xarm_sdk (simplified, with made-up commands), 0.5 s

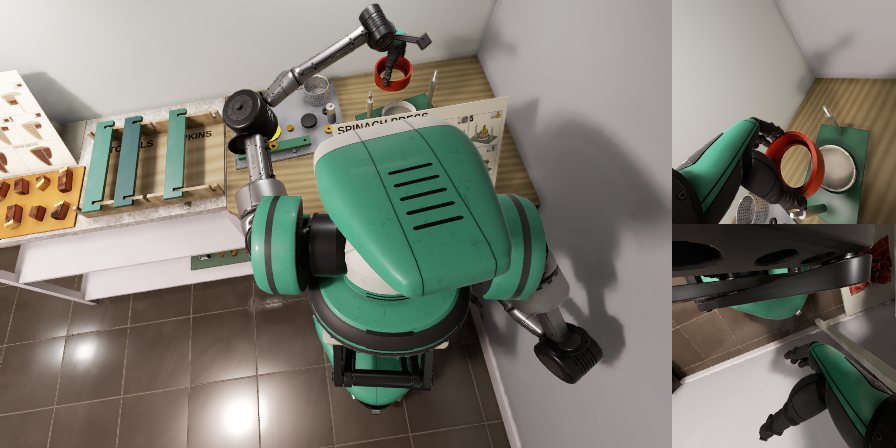R 37 -255 725, -67 -58 -45, 40 23 -89, 96, tips 15 -12 123, 21 106 124, 4 106 125, -13 107 122, -28 104 102. L 584 -25 1078, 0 0 -100, -93 36 0, 95, tips 15 7 124, 21 -104 125, 4 -103 125, -13 -98 121, -28 -99 105. Base. Camera -177 43 1778, 39 9 -91, 4 -100 -8
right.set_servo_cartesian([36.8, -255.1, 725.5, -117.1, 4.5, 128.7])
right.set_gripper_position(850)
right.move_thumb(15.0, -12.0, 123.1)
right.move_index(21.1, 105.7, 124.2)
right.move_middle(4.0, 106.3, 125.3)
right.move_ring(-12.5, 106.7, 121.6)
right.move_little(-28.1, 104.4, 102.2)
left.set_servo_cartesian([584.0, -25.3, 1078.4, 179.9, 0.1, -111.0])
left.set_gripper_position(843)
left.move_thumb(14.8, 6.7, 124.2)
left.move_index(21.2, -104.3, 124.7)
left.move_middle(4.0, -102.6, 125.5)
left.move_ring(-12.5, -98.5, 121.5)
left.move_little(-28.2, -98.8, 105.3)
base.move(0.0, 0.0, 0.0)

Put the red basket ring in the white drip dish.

right.set_servo_cartesian([36.7, -255.0, 725.3, -117.2, 4.5, 128.7])
left.set_servo_cartesian([580.5, -55.9, 975.0, 180.4, -0.4, -116.5])
left.set_gripper_position(710)
left.move_thumb(15.0, -9.9, 126.5)
left.move_index(21.0, -94.3, 127.3)
left.move_middle(4.0, -95.5, 126.1)
left.move_ring(-12.6, -98.8, 121.4)
left.move_little(-28.1, -98.8, 105.7)
